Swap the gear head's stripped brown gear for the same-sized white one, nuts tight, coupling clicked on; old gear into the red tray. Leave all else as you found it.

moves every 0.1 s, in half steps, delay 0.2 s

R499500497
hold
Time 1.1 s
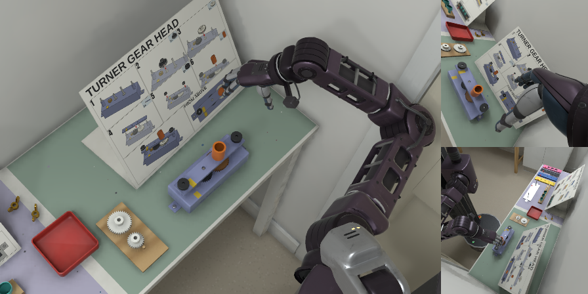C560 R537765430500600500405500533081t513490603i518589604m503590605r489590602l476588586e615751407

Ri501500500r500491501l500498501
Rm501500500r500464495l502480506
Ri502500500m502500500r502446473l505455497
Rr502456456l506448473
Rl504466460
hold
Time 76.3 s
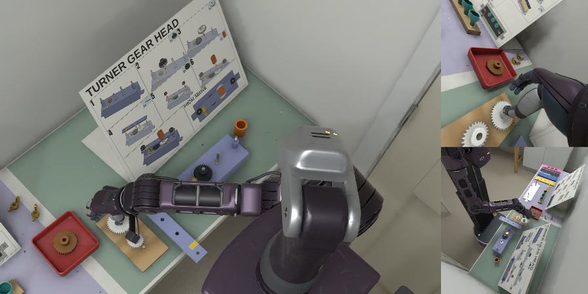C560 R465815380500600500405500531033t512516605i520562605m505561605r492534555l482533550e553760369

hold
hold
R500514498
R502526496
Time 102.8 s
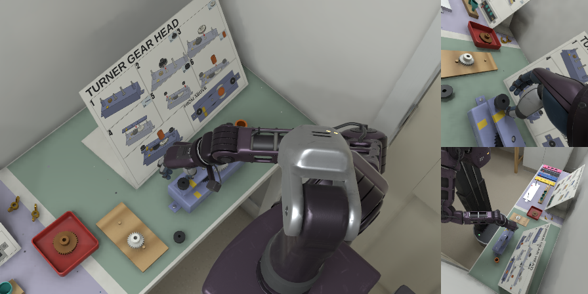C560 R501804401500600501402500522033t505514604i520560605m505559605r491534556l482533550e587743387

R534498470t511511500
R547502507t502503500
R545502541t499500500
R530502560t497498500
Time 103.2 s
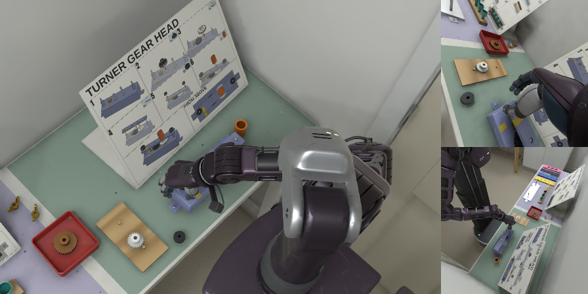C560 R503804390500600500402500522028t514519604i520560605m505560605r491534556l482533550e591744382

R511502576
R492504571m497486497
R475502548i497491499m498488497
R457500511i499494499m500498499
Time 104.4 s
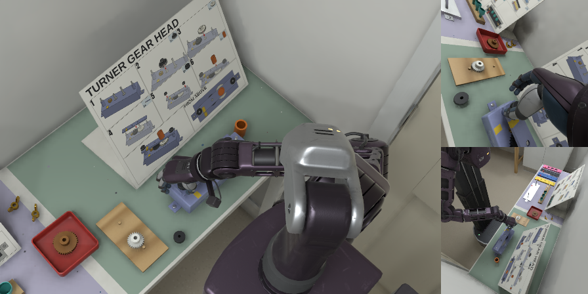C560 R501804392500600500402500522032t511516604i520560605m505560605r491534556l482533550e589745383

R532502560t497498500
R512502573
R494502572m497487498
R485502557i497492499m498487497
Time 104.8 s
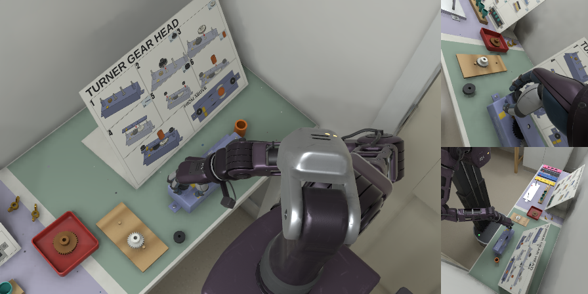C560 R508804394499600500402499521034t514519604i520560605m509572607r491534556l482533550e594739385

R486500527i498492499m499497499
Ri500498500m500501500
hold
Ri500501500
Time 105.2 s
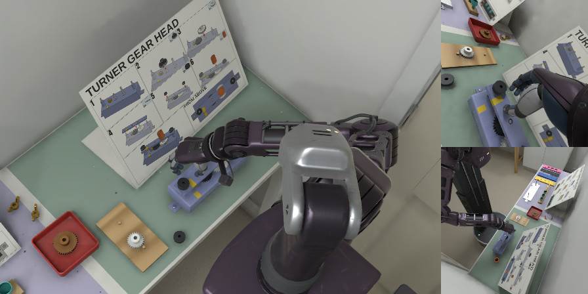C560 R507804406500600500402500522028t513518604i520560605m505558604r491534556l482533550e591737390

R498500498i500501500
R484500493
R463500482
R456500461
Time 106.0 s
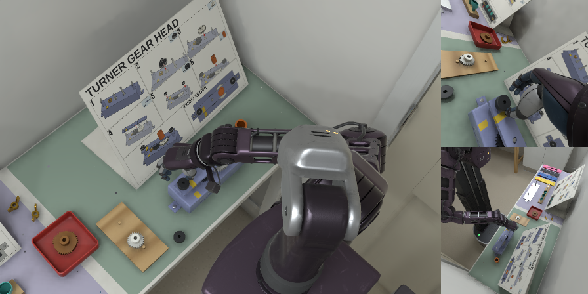C560 R500804400500600501402500522034t503514604i520560605m505560605r491534556l482533550e587742387

R541500481t507508500
R547502521t500502500
R541502552t498499500
R520502567
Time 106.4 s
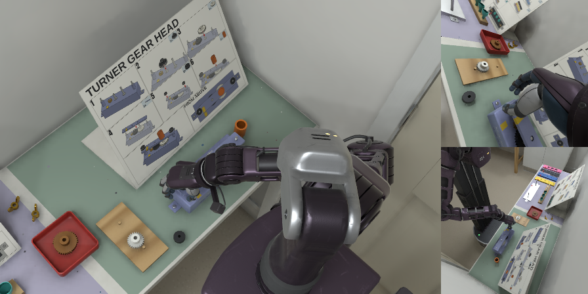C560 R504804390500600500402500522028t515519604i520560605m505560605r491534556l482533550e591743383

R505502578t499499500m497492499
R486504563m497485498
R466502534i497490499m499494499
R451498491i499497500m500499500
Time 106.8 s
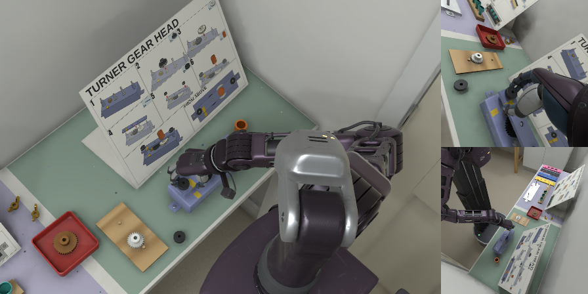C560 R508804400500600500402500521035t513519605i522568606m506564606r491534556l482533550e593737388

R449496459m500502500
R468498438i500501500
R488498429
R510500431t512507500
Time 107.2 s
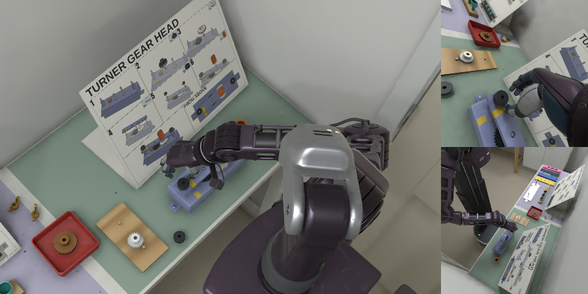C560 R502804402500600500402500522030t511517605i520560606m505559605r491534556l482533550e587741388

R525498448t515512500
R541500487t505506500
R549500523t500501500
R539502554t498499500
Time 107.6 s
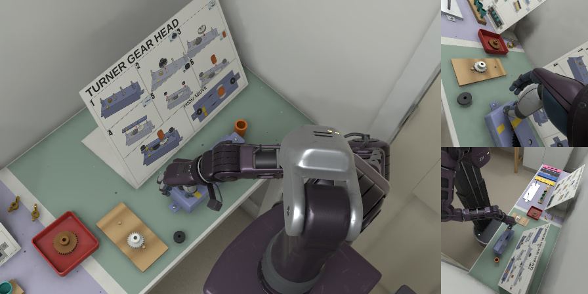C560 R502804391500600500402500522030t513518604i520560605m505560605r491534556l482533550e590744383

R522502569t498499500m500498500
R501502576m497490499
R484504563i498494499m498486498
R463502526i498490499m499495499
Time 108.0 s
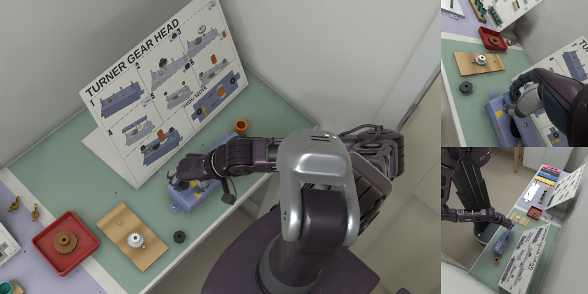C560 R508804397499600500402499521037t513519604i522566606m507571607r491534556l482533550e594738387

R449498489i500497500m500499500
R453498455m500502500
R468498434i500501500
R492500428
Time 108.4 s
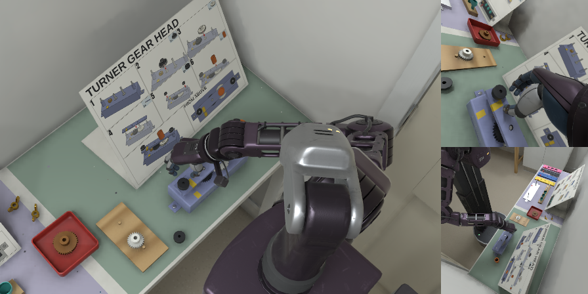C560 R504805404500600500402500522028t513519604i520559605m505558605r491534556l482533550e588739389

R512500429t513506501
R527498454t515513500
R543500489t505506500
R546500529t500501500
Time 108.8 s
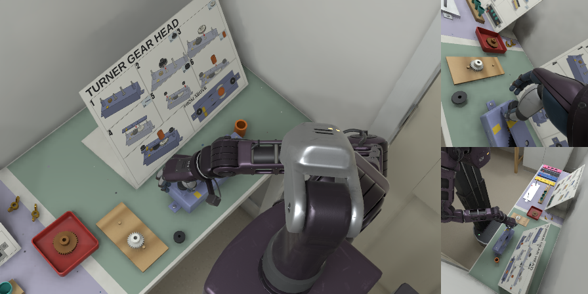C560 R501805393500600500402500522033t510514605i520560605m505560605r491534556l482533550e588744384

R539500556t498499500
R518502569
R499504576m497489498
R481504557i497493499m498486497
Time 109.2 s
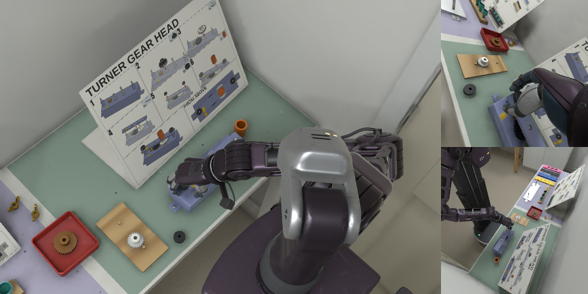C560 R508804394499600500402499521033t514519604i520560605m508570607r491534556l482533550e594739385

R461500526i498490499m500496499
R451498483i500497500
R453498453i500500501m500502501
R472498434i500501500
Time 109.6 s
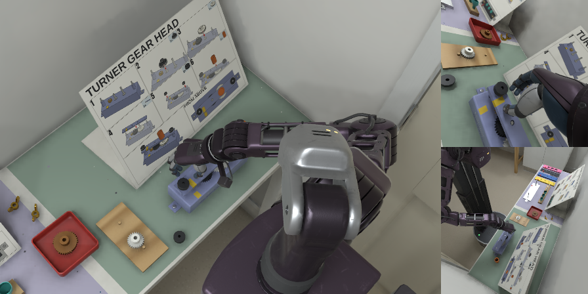C560 R506805405500600500402500522028t513519604i520560605m505558604r491534556l482533550e590738390

R493500426i500501500
R514500433t514507501
R529498454t514513500
R544500495t503504500
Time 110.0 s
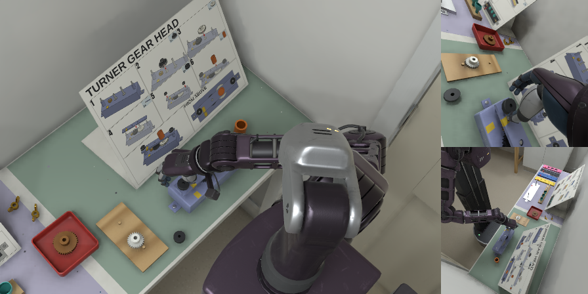C560 R501805396500600500402500522039t503509604i520560605m505560605r491534556l482533550e587743386

R548500531t499500500
R534500558
R516502573
R496504572m497487498
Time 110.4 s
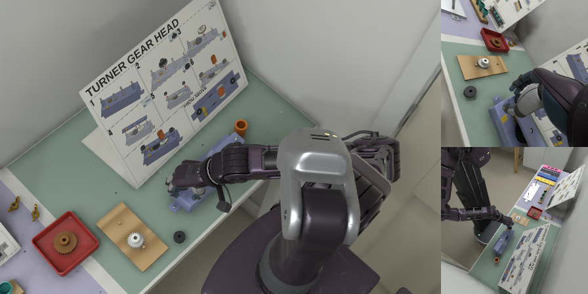C560 R507804392499600500402499522030t514520604i520560605m506563606r491534556l482533550e593740384

R479504557i497493499m498487497
R461500516i498491499m500497499
R449498481i499498500m500501500
R455498451
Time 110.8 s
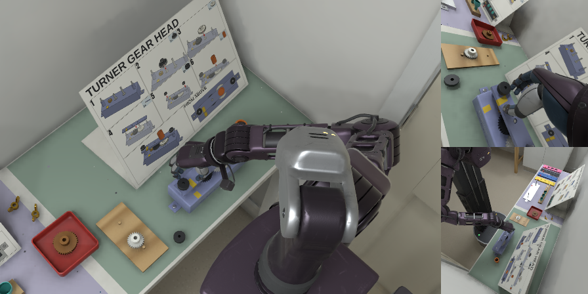C560 R507805404500600500402500522030t513518604i520562605m505559605r491534556l482533550e591737390

R472498434i500501500
R498498428t505504500
R516498433t514508501
R521498477t515513500
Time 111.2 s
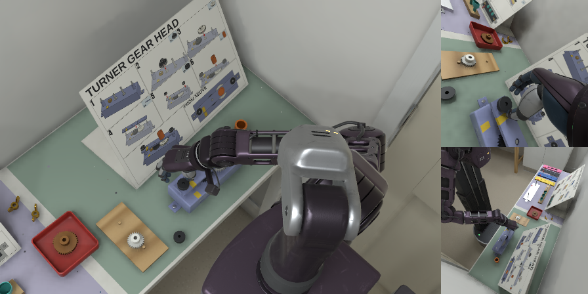C560 R500805399501600501402500522035t500512603i519560605m505560605r491534556l482533550e586742387

R522502531t504505500
R515502551t499500500
hold
hold
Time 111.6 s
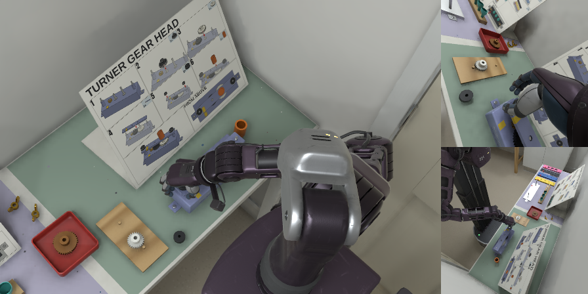C560 R503805393500600500402500522027t515520604i520560605m505560605r491534556l482533550e590742385

hold
hold
hold
R500500500500502500500t500504500i500496500m500496500
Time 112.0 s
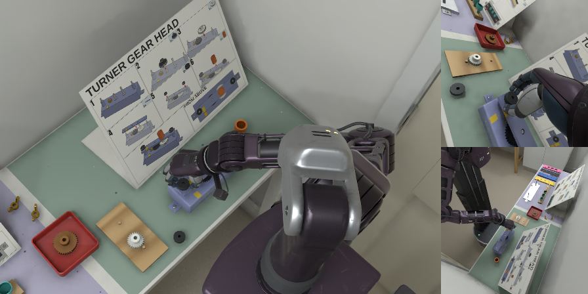C560 R505805398500600500402500522029t513519604i520560605m505560605r491534556l482533550e590740387

R500500500500504500500
R498500498500506500500t500504500i500496500m500496500
R498500496500510500500t499500500i501500500m500501500e500504496
R498500496500530500500t501511497i500495499m500496498r500500499l500500499
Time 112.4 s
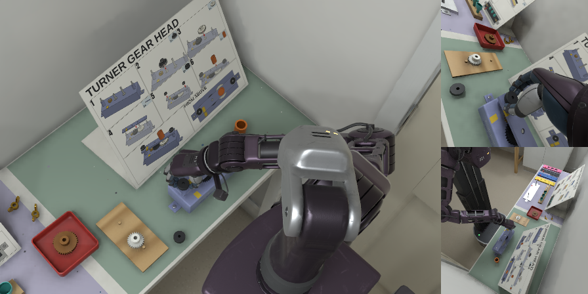C560 R505805398500600500403500523024t513521604i520557605m505558605r491534556l482533550e590740387

R498500498500554500500t502522492i499491497m500490496r500500497l500500498
R500500498500562500500t504529489i498486496m499486495
R500498500500552500500l501500498
R498500500500532500500i498487496m499486495r500500498l501500498
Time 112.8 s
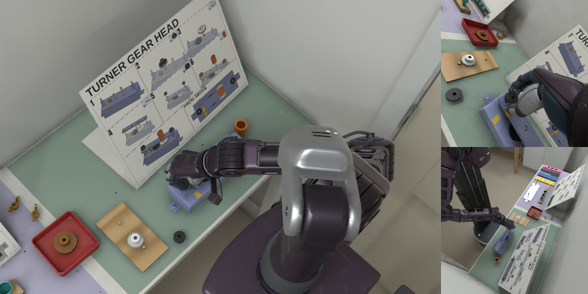C560 R505805398500600500409500540021t511523604i520555605m505557604r491534555l482533549e591744382

R498500502t508527489m500485494r500500498
Rr500500498l500500498
Rr500500498l500500498
hold
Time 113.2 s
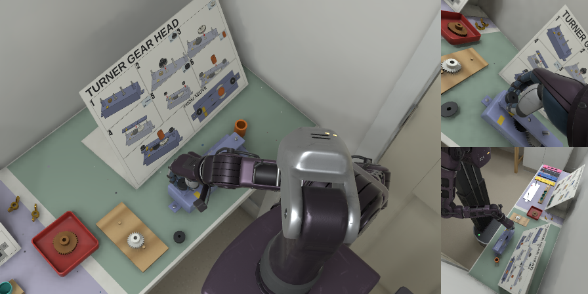C560 R504805397500600500421500561019t509524604i521554605m505556605r492533552l483533547e589750374

R500500500502516498500t509528488i497487495r500500498l500500498
R498500500500542498500
R498500500500560500500
R500500500500558500500t509528488r500501499l500501499
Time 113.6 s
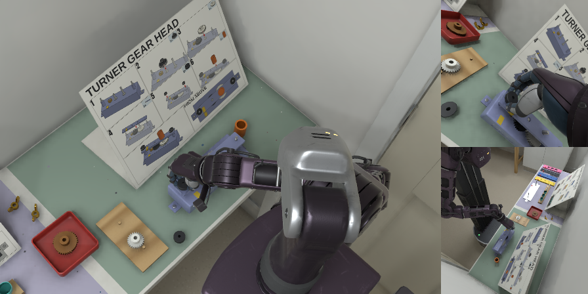C560 R505805398500600500423500563019t510524604i521554605m505556605r492533550l482533545e589751373

R500500500502542500500
R500500500500522498500
hold
R500500500500502500500t511528488r500501499l500501499
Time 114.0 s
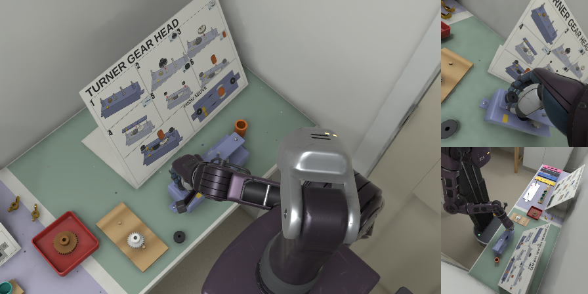C560 R504805397500600500448500586019t510524604i521554605m505556605r492534548l482534543e583758362

hold
hold
R500500500500528500500
R498498500500556500500t511528488r500501499
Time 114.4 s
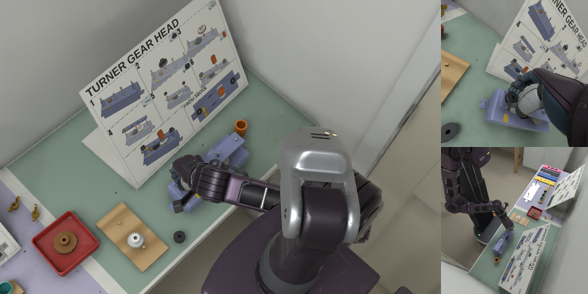C560 R504805397500600500451500587019t510524604i521554605m505556605r492535548l482535543e582759361

R498498500500564500500e429536416
R498500500500554498500e429530414
R500500500500532498500t513529487i496486495
hold
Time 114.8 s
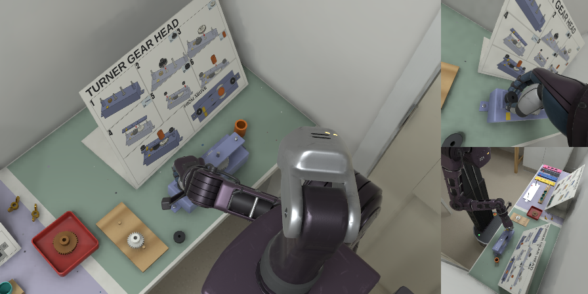C560 R504805398499600500475500597019t510523604i521554605m505556605r492536547l482535542e575763353

hold
hold
Rt508515496i498492498m499493498
Rt499500500i501499500m500501500
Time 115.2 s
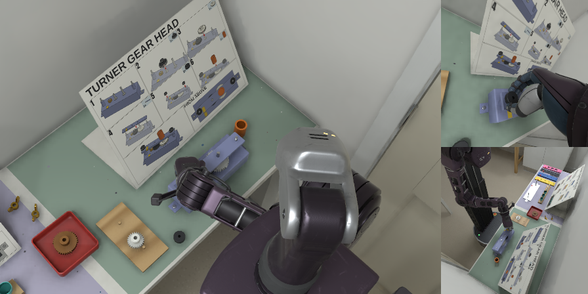C560 R504805398500600500488500599020t509523604i521555605m505556605r492536547l482535542e569765346

Rt498498500i501501500m500504501
Rt499496499i501503499m501506500
Rt501494499i500505499m500507500r500500501l500500501
Rt503495500i499506500m500504500r500498505l501498504
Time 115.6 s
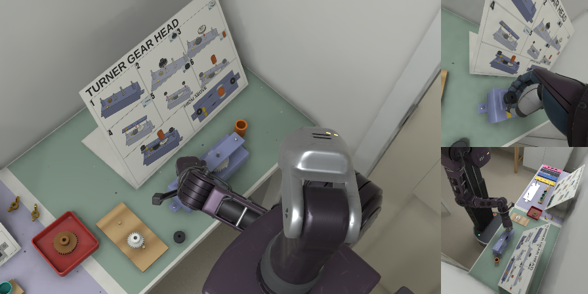C560 R505805398500600500489500599023t509521604i521556605m505557605r492536547l482535542e569765346

Rt503497501i499503501r500499504l500499503
Rt502500501m500499500l501498505
R498500498500488500500r500500502l500500503
R498500498500464500500
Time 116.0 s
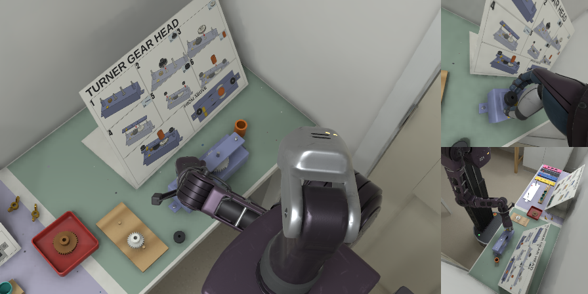C560 R505805398500600500489500599034t511516604i521562605m505563605r492534550l482534545e569765346

R500500500502432500500r500500502l500500501
R500500500502404500500l500499502
R500500498500386500500r500500502
R498498498498380500500
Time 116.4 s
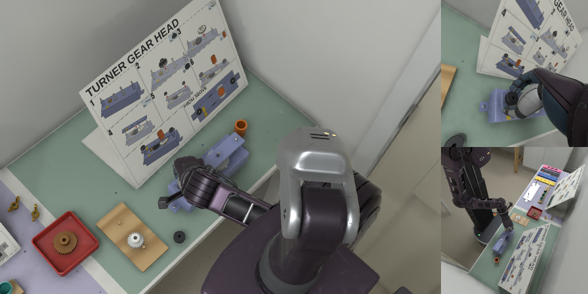C560 R504805398500600500468500595033t512517605i520562606m505562605r492534552l482534548e575763350

R498498496498376500500r500500502
R498498498498376500500
R502498502498392502500t500506500i500494500m500495500
R504498506498424502500
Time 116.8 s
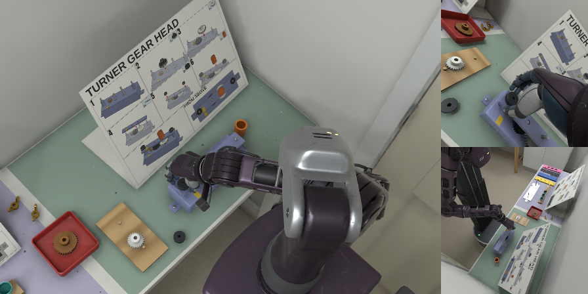C560 R504805397501600500412501547033t512517605i520562606m505562605r492534554l482533550e589750374

R502498502500456502500i500494500r500499500
R500498498500478502500t501500500i500495500m500495500
Rt500506498i499496499m500498499
Rt501518495i498491497m500493497r500500498l501501498
